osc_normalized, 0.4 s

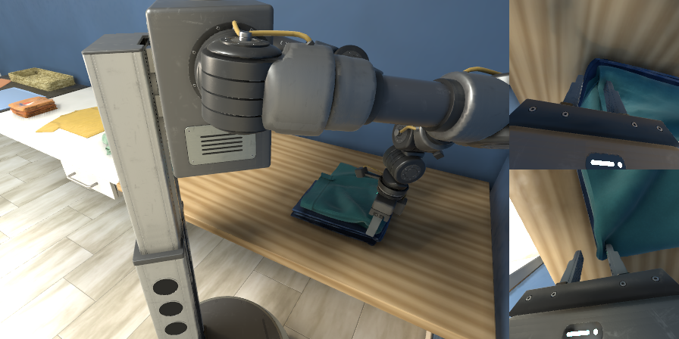R 445 -92 881, -10 10 -99, 69 72 0, 42. L 632 106 881, -2 18 -98, -70 -71 -12, 38. Base. Camera 7 -649 1460, 17 83 -53, 98 -20 -1

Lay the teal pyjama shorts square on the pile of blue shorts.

[-0.002, 0.005, 0.111, -0.028, -0.032, -0.001, -0.27, -0.006, 0.004, 0.110, -0.025, -0.041, 0.001, -0.28, 0.000, 0.000, 0.000]
